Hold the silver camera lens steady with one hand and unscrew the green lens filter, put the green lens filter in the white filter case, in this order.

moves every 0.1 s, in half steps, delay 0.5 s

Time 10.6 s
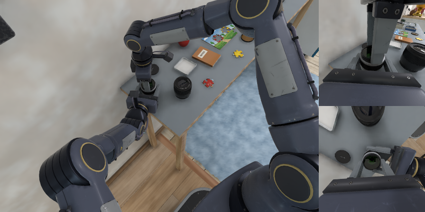C560 R483660369500600500516500401053e551570346 L484669374522526594597500477063e461591271

R500500496500410500500
R500500496498434499500
R500500496498462499500
R500500496500486500500
hold
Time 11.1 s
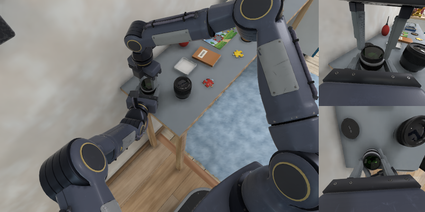C560 R483660369500600501590500457053e554575349 L484669374522526594597500477063e461591271

hold
R500500496500500500514
R500500496500500500510
hold
hold
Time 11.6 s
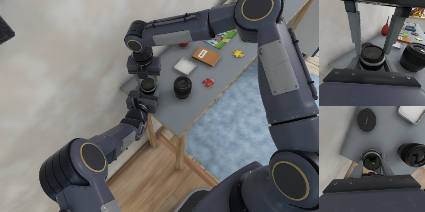C560 R483660369500600501599500488053e555576349 L484669374522526594597500477063e461591271

R501498498
hold
R501496498500506500500
R499498497500524500500e499506502
R499498497500548500500
R501498498500576500500
R501496498500598500500
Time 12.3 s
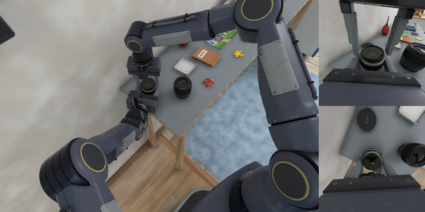C560 R483660369500600500599500488063e555576349 L484669374522526594597500477063e461591271

R501498498500608500500
R501498498500608500500e490490493
R499498497502608501500
R501498498500610500500
R501498498500608500500
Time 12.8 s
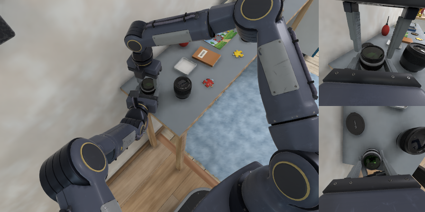C560 R483660368500600500574500433063e553574348 L484669374522526594597500477063e461591271

R499496497500608500500e488488492
R500498496500608500500
R501498498500608500500
R501498498500606500500
R499496497500608500500
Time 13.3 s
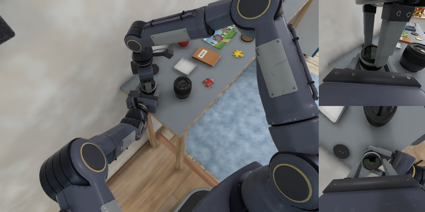C560 R483660369500600500496500400063e551569346 L484669374522526594597500477063e461591271

R502498496500608500500e485490489
R501498498500608500500
R501498498500608500500
R499496497500608500500
R500498496500608500500e483488488
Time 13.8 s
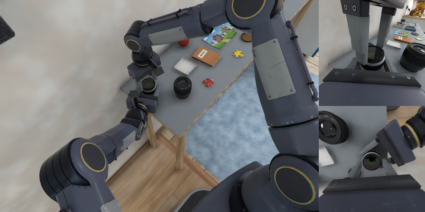C560 R483660369500600500415500447063e547565343 L484669374522526594597500477063e461591271

R499498497500608500500
R501498498500610500500
R501498498502606501500
R502498496502590501500e483494488
R500498496500566500500
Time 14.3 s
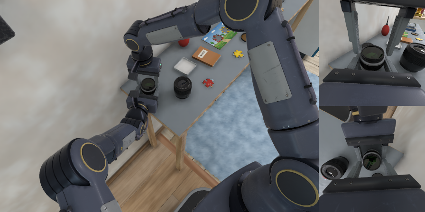C560 R483660369500600500408500540063e543561339 L484669374522526594597500477063e461591271

R499498497500538500500
hold
R501498498
hold
R502498496500500500483
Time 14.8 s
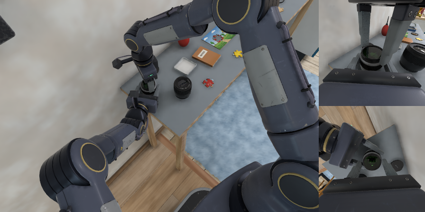C560 R483660369500600500469500595063e539558335 L484669374522526594597500477063e461591271

hold
R501498498
hold
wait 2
R500498496500496500500
R500498496500476500504
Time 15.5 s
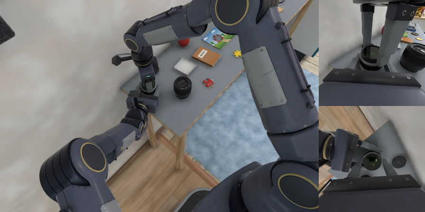C560 R483660369500600500475500597059e539558335 L484669374522526594597500477063e461591271

R500498496500452500500
R502498496500422500500
R502498496500402500500
R501498498500392500500e519520522
R501498498501390498500
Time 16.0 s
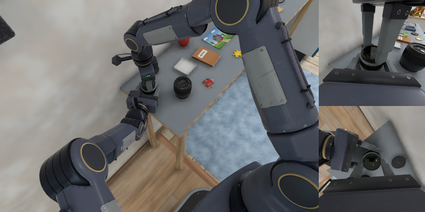C560 R483660369500600500469500595053e539558335 L484669374522526594597500477063e461591271

R501498498500390500500
R499498497500392500500
R499498497500392500500e516522518
R499498497500392500500
R501500498500390500500
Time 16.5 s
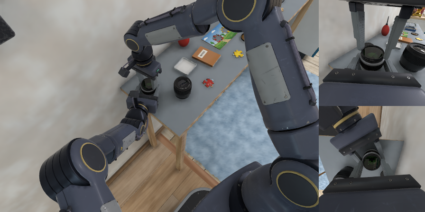C560 R483660369500600500405500531053e543561339 L484669374522526594597500477063e461591271

R499500497500390500500
R499500497500392500500e513524515
R499500497500390500500
R500500496500392500500
R500500496500392500500
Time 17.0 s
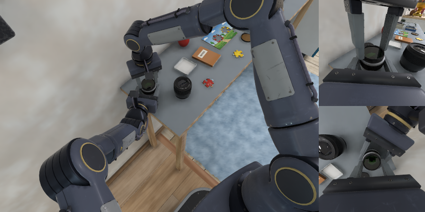C560 R483660369500600500415500447053e548565343 L484669374522526594597500477063e461591271

R500500496500392500500e511524514
R500500496500390500500
R500500496500392500500
R500500496500390500500
R500500496500392500500e508524510
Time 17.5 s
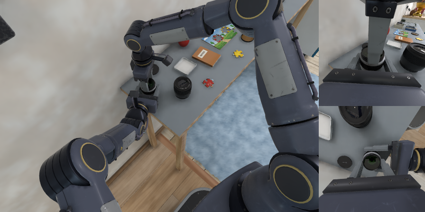C560 R483660369500600500495500400053e551569346 L484669374522526594597500477063e461591271

R500500496500394500500
R500500496500412500500
R500500496500434500500
R500500496500462500500
hold
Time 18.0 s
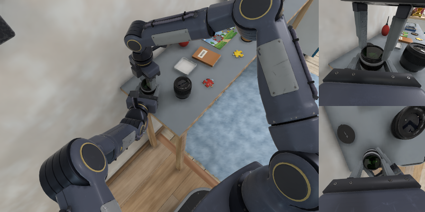C560 R483660369500600501581500442053e554574348 L484669374522526594597500477063e461591271

hold
hold
R500500496498500499514
R500500496498500499509
hold
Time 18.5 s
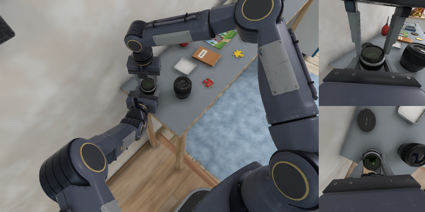C560 R483660369500600501599500488053e555576349 L484669374522526594597500477063e461591271

hold
R501498498502514501500
R501496498502538501500
R501496498500564500500e496496498
R499498497500588500500
R501500498500602500500
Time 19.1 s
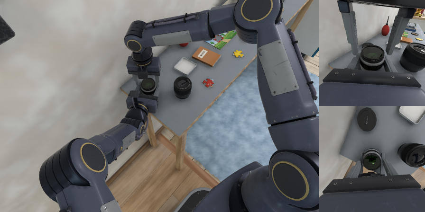C560 R483660369500600500599500488067e554577349 L484669374522526594597500477063e461591271

R499498497500608500500e491486491
R501496498500608500500
R499496497500608500500
R499498497500608500500e488488492
R499498497500610500500
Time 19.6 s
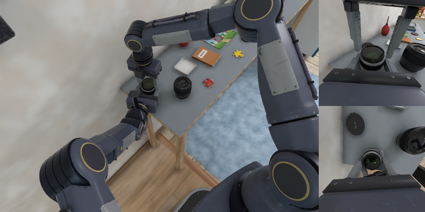C560 R483660369500600500581500441062e553574348 L484669374522526594597500477063e461591271

R501498498500610500500
R502498496500608500500
R502498496500608500500e487488490
R501498498500610500500
R501498498500608500500
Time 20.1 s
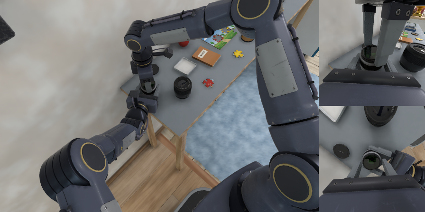C560 R483660369500600500496500400062e551570346 L484669374522526594597500477063e461591271

R499496497501610498500
R500498496501608498500e483488488
R499498497502610501500
R503498499500608500500
R499496497500606500500
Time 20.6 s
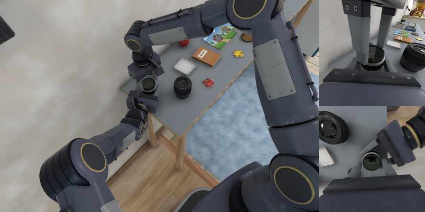C560 R483660369500600500415500447062e547565342 L484669374522526594597500477063e461591271

R499498497500610500500e482490487
R502498496502608501500
R502498496502598501500
R499498497500582500500
R499498497500554500500
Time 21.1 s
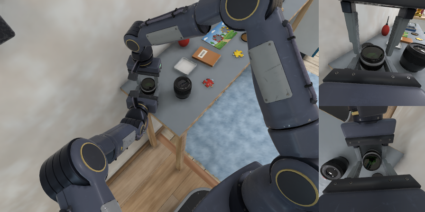C560 R483660369500600500409500540062e543561339 L484669374522526594597500477063e461591271

R501498498500524500500
hold
R501498498500500500500
hold
R499498497500500500484
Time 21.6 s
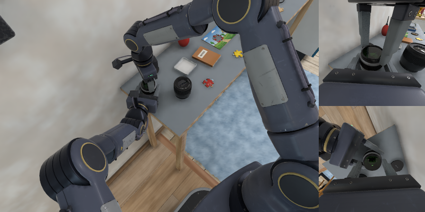C560 R483660369500600500469500595062e539558335 L484669374522526594597500477063e461591271

hold
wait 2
R502498496
hold
R502498496500488500500
R502498496500464500504
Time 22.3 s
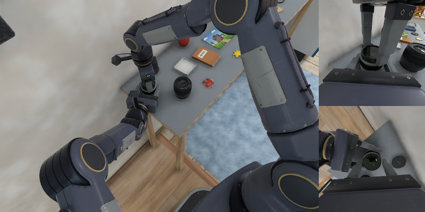C560 R483660369500600500474500597060e539558335 L484669374522526594597500477063e461591271

R502498496500436500500e513514515
R502498496500412500500
R501498498500396500500
R501498498500390500500
R501498498500390500500e518520519
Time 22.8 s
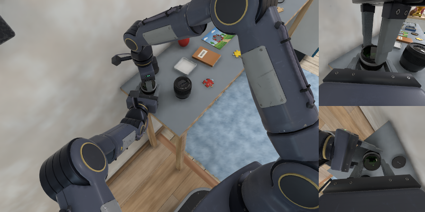C560 R483660369500600500464500593053e539558335 L484669374522526594597500477063e461591271

R499498497500392500500
R499498497500390500500
R499498497500392500500
R499498497500394500500e516524518
R501500498500394500500
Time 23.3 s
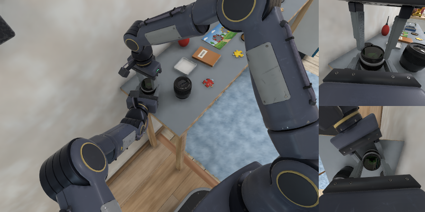C560 R483660369500600500409500540053e544561339 L484669374522526594597500477063e461591271

R501500498499390502500
R499500497500392500500
R499500497500392500500
R499500497500390500500e513526515
R500500496499392502500
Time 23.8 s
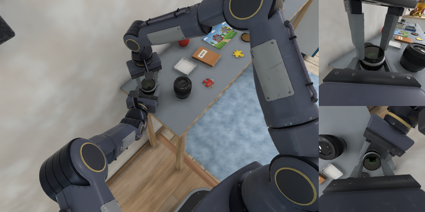C560 R483660369501600500415500447053e548566344 L484669374522526594597500477063e461591271

R500500496500390500500
R500500496500390500500
R500500496500390500500
R500500496500392500500e506524511
R500500496500390500500
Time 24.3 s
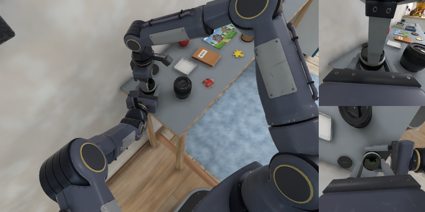C560 R483660369500600500496500400053e552571347 L484669374522526594597500477063e461591271

R500500496498400499500
R500500496498420499500
R500496496500446500500
R500492496500476500500
R500490496
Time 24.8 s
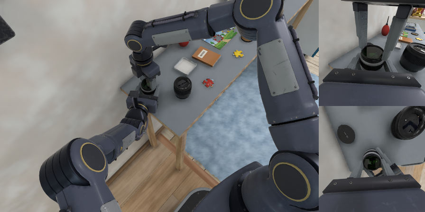C560 R483660369500600501581500441053e554575349 L484669374522526594597500477063e461591271

R500492496
hold
hold
R504484502e504502502
R510470507502498501500
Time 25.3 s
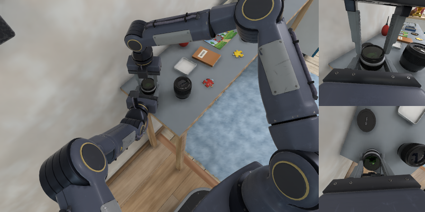C560 R483659369500600500599500488053e555576349 L484669374522526594597500477063e461591271

R522458519505496504500
R537456530508492506500 L501498498500500500535
R550460544512488508500
R562468556516488507500
R574486564515488507500e568488495
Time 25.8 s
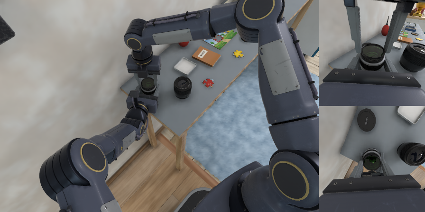C560 R484656369500600500599500488053e556575349 L484669374522526594597500477063e461591271

R578506566512488503500e563508502
R578528561501490498500
R574542555491490491500
R566554549487490494500
R553556539488490501500 L498498495
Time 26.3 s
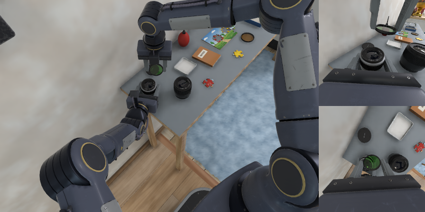C560 R495648380494599510600506496053e571568348 L484669374522526594597500477070e461591271

R542552530492490507500 L497492483
R531546523493492510500 L493488466
R520534513495496506500 L489482451
R516524509496498505500 L485476441
R507510503 L486466439
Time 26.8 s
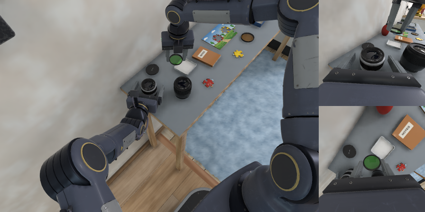C560 R514658396495600505600505506053e579577351 L484669374522526594597500477098e461591271

L486456439
L488446444
L488442453
L493448462
L495456472e499460478
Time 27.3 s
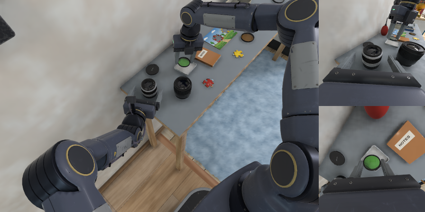C560 R520668401489599499599511510053e583585352 L481665363522526594597500477098e455582266

L497474481
L499488493
hold
hold
hold
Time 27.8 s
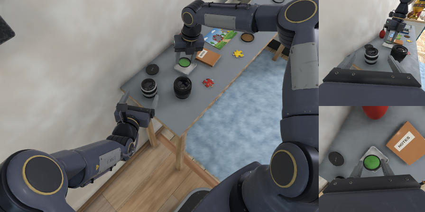C560 R520668401489599499599511510053e583585352 L479652351522526594597500477098e452568258

hold
hold
R499496497500498500500
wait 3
R500500496
R500504496
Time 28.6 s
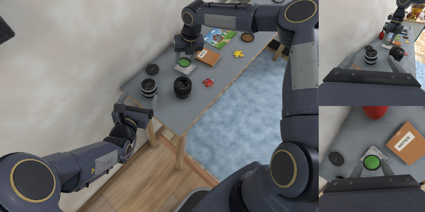C560 R520668401489599499599511510053e583585352 L478650350522526594597500477098e452567257

R500508496500502500500
R500510496
R501510494
R500510496
R502508496
R501506498
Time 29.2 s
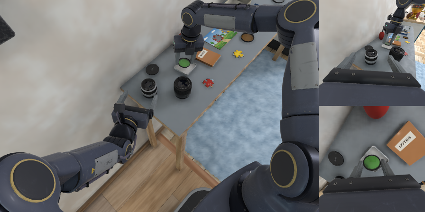C560 R520669401489599499599511510053e583585353 L478650350522526594597500477098e452567257

R501506498
R499506497
R499506497
R499504497
R501498498
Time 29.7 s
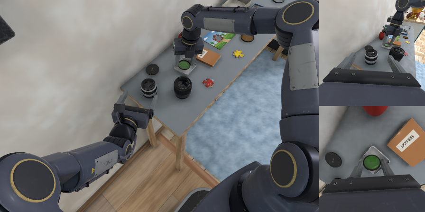C560 R520672400489599499599511510053e583587353 L478650350522526594597500477098e452567257

hold
hold
hold
hold
hold
R499498497500500500514
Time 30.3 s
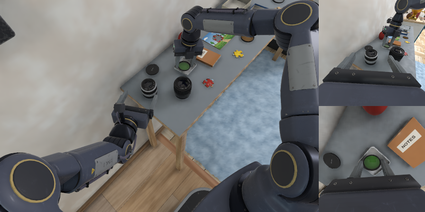C560 R520673400489599499599511510053e582587353 L478650350522526594597500477098e452567257

R499498497502500501505
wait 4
R501496498
R501488498
R503478497
R504464495
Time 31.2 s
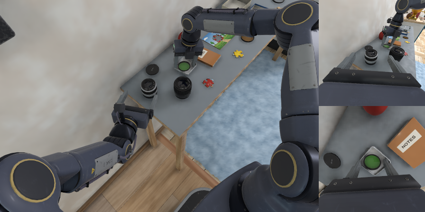C560 R520673400489599499599511510058e583587353 L478650350522526594597500477098e452567257

R505454494500500500540
R507450490506500501540
R507452484517502501540
R510446478526502501540
R511438470530502501534
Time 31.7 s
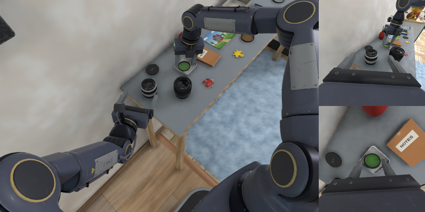C560 R521670400489599499599511510058e583585352 L478650350522526594597500477098e452567257

R511438470530502502500e527428459
R509442471528502502500e522436460
R506454476522500501500e513448466
R505462480517500501500e506458472
R506476487
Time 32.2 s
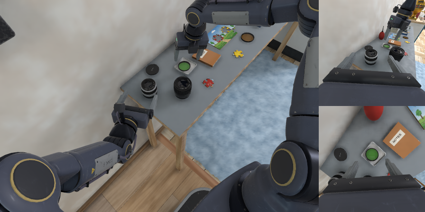C560 R523656396488598515599510511095e590569346 L478650350522526594597500477098e452567257

hold
R501498498500500500500
hold
hold
hold
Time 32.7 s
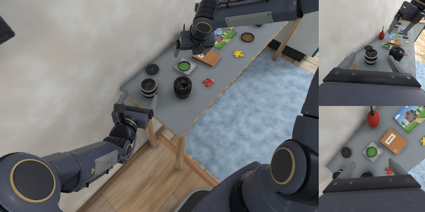C560 R524645391487594533599510512100e594556337 L478650350522526594597500477098e452567257

hold
hold
hold
hold
hold
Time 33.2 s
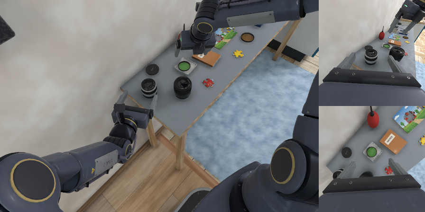C560 R524645391487594533599510512100e594556337 L478650350522526594597500477098e452567257

hold
hold
hold
hold
hold
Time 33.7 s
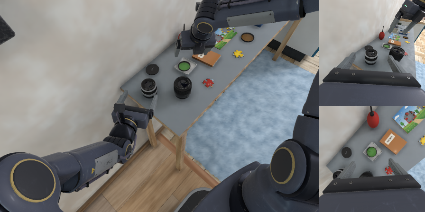C560 R524645391487594533599510512100e594556337 L478650350522526594597500477098e452567257

done
